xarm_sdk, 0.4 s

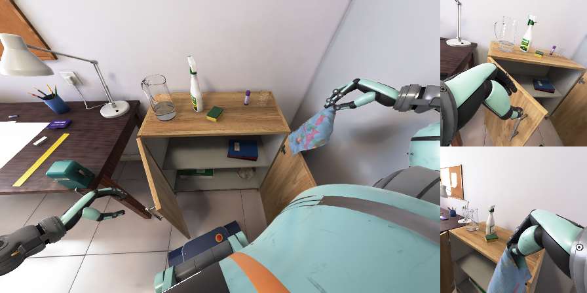R 338 -505 1071, 40 51 -76, 90 -7 42, 0, tips 13 41 125, 21 51 126, 4 53 125, -12 50 121. L 393 199 851, -10 -73 -68, -97 23 -10, 36, tips 14 -22 125, 21 -72 125, 4 -73 125, -13 -73 122. Camera 118 -31 1345, 58 -26 -77, -40 -92 1
right.set_servo_cartesian([337.9, -505.4, 1071.3, 151.0, -29.4, 100.7])
right.set_gripper_position(0)
right.move_thumb(12.8, 41.2, 124.7)
right.move_index(21.4, 50.7, 125.8)
right.move_middle(4.3, 53.4, 125.4)
right.move_ring(-12.4, 49.6, 120.7)
left.set_servo_cartesian([392.8, 199.5, 851.4, -171.9, -46.6, -109.2])
left.set_gripper_position(318)
left.move_thumb(14.4, -21.5, 124.7)
left.move_index(20.6, -71.9, 125.3)
left.move_middle(4.4, -72.9, 125.2)
left.move_ring(-12.7, -72.7, 121.7)

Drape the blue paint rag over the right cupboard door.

right.set_servo_cartesian([323.1, -538.1, 1069.9, 151.0, -29.4, 104.9])
right.set_gripper_position(4)
right.move_thumb(16.1, 57.8, 118.7)
right.move_index(20.5, 39.5, 122.0)
right.move_middle(4.6, 49.2, 123.2)
right.move_ring(-12.4, 49.4, 120.7)
left.set_servo_cartesian([392.8, 199.6, 851.4, -171.8, -46.6, -109.3])
left.set_gripper_position(320)
left.move_thumb(14.5, -21.5, 124.7)
left.move_index(20.4, -72.0, 125.3)
left.move_middle(4.3, -73.2, 125.3)
left.move_ring(-12.7, -72.5, 121.8)
